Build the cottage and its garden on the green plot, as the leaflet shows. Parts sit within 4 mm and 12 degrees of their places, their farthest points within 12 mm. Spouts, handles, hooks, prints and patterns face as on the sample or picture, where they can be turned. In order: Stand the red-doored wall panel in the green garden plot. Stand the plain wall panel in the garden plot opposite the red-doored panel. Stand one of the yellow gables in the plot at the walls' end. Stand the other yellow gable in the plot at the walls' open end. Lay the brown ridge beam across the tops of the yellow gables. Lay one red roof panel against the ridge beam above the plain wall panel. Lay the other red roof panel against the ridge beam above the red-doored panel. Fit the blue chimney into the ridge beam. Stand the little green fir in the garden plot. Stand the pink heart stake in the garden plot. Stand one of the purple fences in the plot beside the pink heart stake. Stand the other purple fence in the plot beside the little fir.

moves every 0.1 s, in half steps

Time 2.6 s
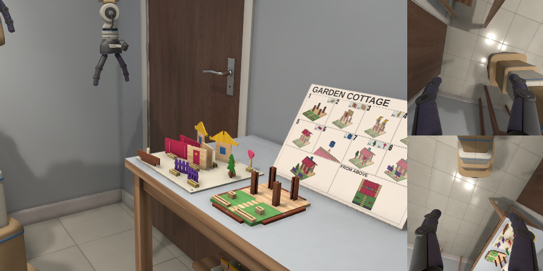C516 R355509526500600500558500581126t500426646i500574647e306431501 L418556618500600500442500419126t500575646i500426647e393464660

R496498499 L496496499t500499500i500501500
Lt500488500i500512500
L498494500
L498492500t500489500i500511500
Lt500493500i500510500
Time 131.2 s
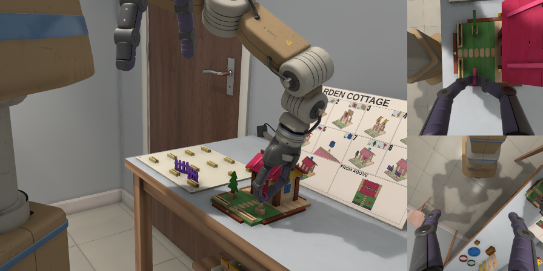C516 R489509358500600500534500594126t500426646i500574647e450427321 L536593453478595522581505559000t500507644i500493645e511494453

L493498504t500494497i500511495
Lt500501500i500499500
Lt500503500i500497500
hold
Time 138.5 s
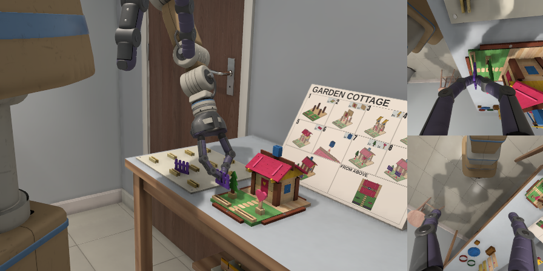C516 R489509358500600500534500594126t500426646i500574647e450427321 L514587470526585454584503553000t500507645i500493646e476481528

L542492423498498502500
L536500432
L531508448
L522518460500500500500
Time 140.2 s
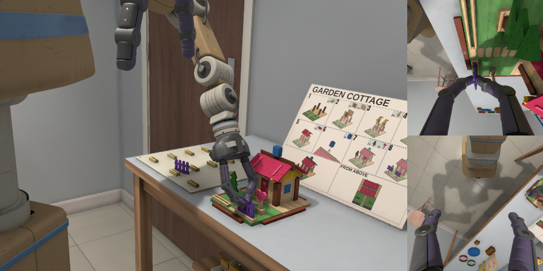C516 R489509358500600500534500594126t500426646i500574647e450427321 L525596452525585453584505554000t500507645i500493646e488493516

hold
L498504498
L498508498
L498510498
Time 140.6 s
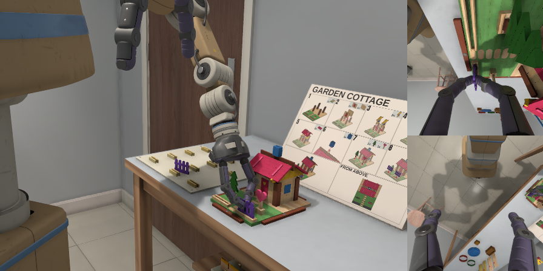C516 R489509358500600500534500594126t500426646i500574647e450427321 L525597453525585453584505554000t500507645i500493646e488494516

L500512498
L500510498
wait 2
L496502499t500481490i500531481
L496500499t500493497i500512495
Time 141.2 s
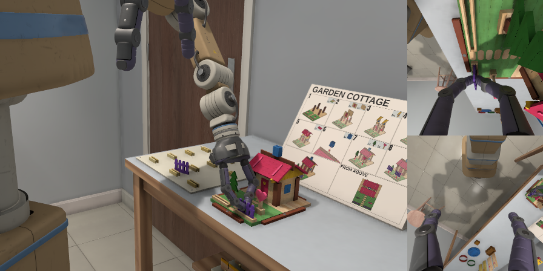C516 R489509358500600500534500594126t500426646i500574647e450427321 L525598452525585453584505554000t500507645i500493646e489494516

L498500498t500501500i500499500
Lt500503500i500497500
Lt500505500i500496500
hold
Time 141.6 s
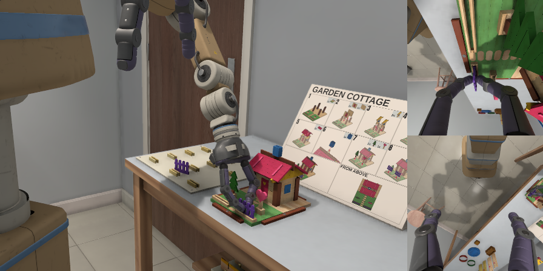C516 R490509358500600500534500594126t500426646i500574647e450427321 L525598452525585453584505554005t500511645i500490647e489495515

hold
hold
L494480501t500502500i500497500
L491462504t500503501
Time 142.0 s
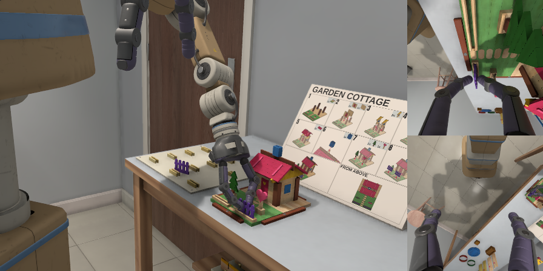C516 R490509358500600500534500594126t500426646i500574647e450427321 L525596453525585453584505554009t500513645i500487647e488494516

L479456515505498503500t500502501
L467460526510496508500
L457472536517494512500
L446482543525490519500
